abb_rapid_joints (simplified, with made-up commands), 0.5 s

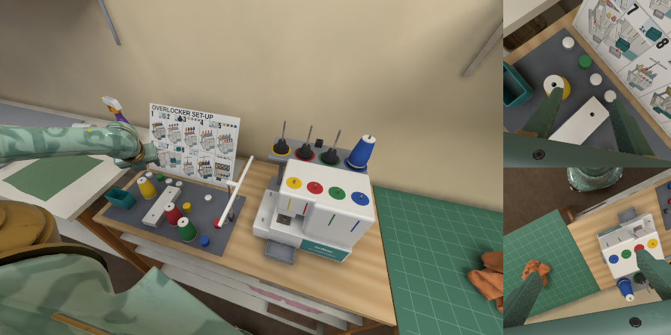R joints 154 29 -96 90 -94 143 -168, 323 -129 643, 0 0 -100, 0 100 0, 110. L joints 73 98 -94 112 67 -66 -80, 364 597 182, 32 39 -86, 77 -64 -1, 56. Torso joints 365. Base. Head 30 45. Camera 127 41 645, 62 35 -70, 50 -87 0
T_ROB_R: MoveAbsJ [153.9,28.6,-96.1,89.6,-94.0,143.5,-168.3], v10, fine, tool0;
T_ROB_R: g_MoveTo 110.0;
T_ROB_L: MoveAbsJ [72.8,98.3,-93.7,111.8,67.1,-65.6,-80.0], v10, fine, tool0;
T_ROB_L: g_MoveTo 55.6;
Set_torso [365.2];
Set_base [0.0,0.0,0.0];
Set_head [29.7,44.6];

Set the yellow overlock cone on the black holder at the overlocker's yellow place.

T_ROB_R: MoveAbsJ [153.9,28.7,-96.1,89.8,-94.0,143.4,-168.2], v10, fine, tool0;
T_ROB_L: MoveAbsJ [70.0,97.3,-97.8,101.3,65.2,-56.0,-81.5], v150, fine, tool0;
